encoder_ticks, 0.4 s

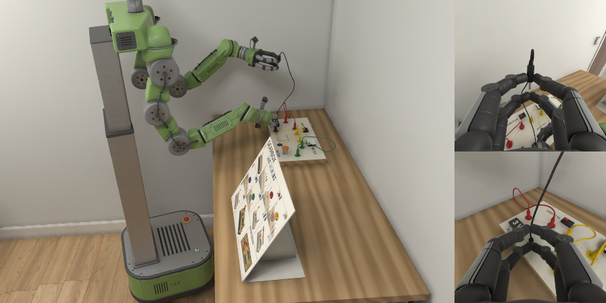R joints 2 -17 29 99 56 -72 70, 581 -81 103, 72 50 -49, 58 -82 1, 0, tips 18 -6 147, 18 7 148, -18 8 147, -18 -5 147. L joints -8 -18 73 73 66 -71 74, 613 -38 358, 66 -73 -17, -74 -67 0, 6, tips 18 11 147, 18 -11 146, -18 -6 146, -18 5 146. Torso joints 681. Base. Camera -102 -1689 980, 23 83 -51, 95 -30 -5
2065,1859,2374,3177,2689,1228,2844,0,18,-6,147,18,7,148,-18,8,147,-18,-5,147,1957,1842,2884,2875,2805,1236,2891,6,18,11,147,18,-11,146,-18,-6,146,-18,5,146,681,0,0,2048

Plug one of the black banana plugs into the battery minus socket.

2048,1885,2372,3151,2671,1241,2854,0,18,-1,145,18,-1,145,-18,4,145,-18,0,145,1958,1843,2883,2874,2805,1236,2890,0,18,-1,142,19,4,138,-18,9,138,-18,-10,138,681,0,0,2048
